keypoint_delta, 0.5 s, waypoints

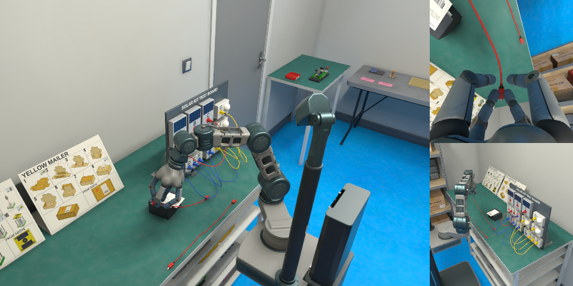R -171 939 1053, -35 92 -19, -24 -28 -93, 28, tips 0 -29 158, 29 0 158, 0 19 159, -18 0 159. Base. Camera 1214, 2 53 85, 100 -4 0

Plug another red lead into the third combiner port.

R511477501484491487489497515t500500499i500500500m500483492r516500492 B500500500
